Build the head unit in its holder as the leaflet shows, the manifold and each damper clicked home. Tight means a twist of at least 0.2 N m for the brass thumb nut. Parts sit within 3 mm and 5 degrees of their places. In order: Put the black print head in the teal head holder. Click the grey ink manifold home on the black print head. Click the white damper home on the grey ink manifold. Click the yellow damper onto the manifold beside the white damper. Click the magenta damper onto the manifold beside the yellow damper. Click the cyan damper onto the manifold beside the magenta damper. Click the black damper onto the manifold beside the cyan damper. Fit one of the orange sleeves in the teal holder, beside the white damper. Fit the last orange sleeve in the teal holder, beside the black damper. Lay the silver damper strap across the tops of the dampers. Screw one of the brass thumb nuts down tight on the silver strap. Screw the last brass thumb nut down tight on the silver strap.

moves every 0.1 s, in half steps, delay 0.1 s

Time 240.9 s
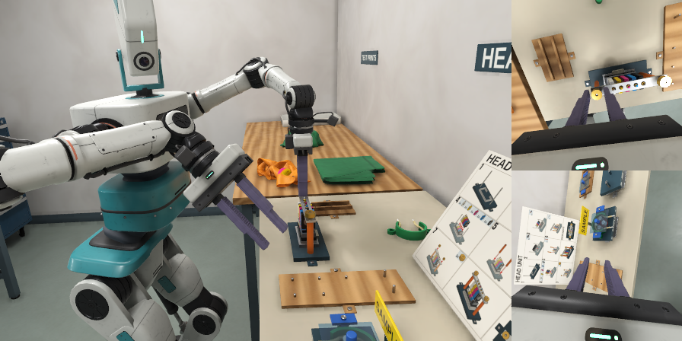C517 R505577392565571472427568503036e410531356 L529593485500600500503500400034e504511555

L500500500500394500500
L500500500500394500500e487474488
L500500500500394500500
L500500500500394500500
L500500500500398500466
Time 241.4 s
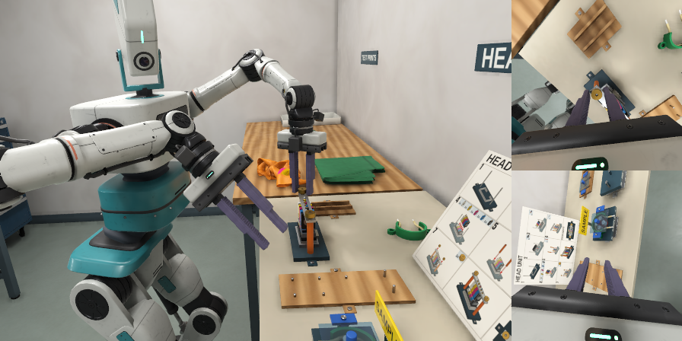C517 R505577392565571472427568503036e410531356 L529593485500600500587500451034e501505552

L500500500500416500500
L500498500500440500500
L500500500500468500500
L500500500
hold
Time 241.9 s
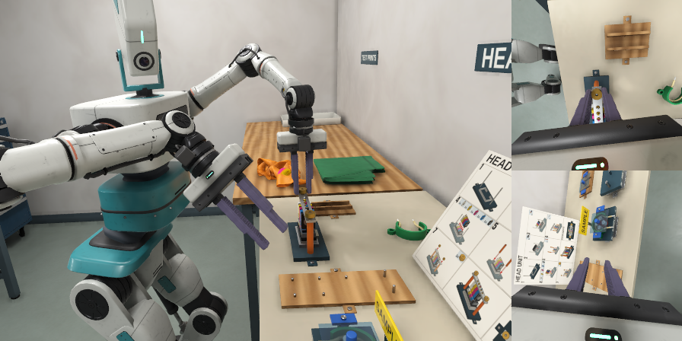C517 R505577392565571472427568503036e410531356 L529593486500600500600500507024e499501550

hold
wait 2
L500500500500522500500
L500500500500550500500
L500500500500576500500
L500500500500596500500
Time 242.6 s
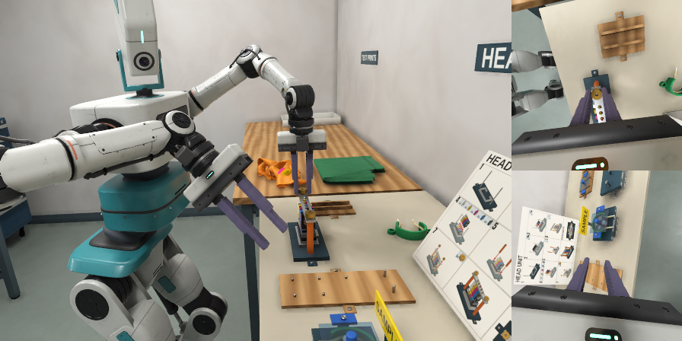C517 R505577392565571472427568503036e410531356 L529593486500600500599500488024e499502551

L500500500500604500500
L500500500500606500500e509518509
L500500500500606500500
L500500500500606500500
L500500500500606500500
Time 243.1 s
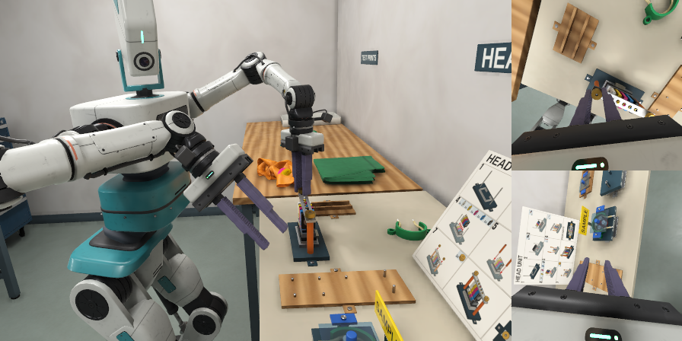C517 R505577392565571472427568503036e410531356 L529593486500600500546500411024e502508554

L500500500500606500500
L500500500500606500500
L500500500500608500500
L500500500500608500500e506514504
L500500500500606500500
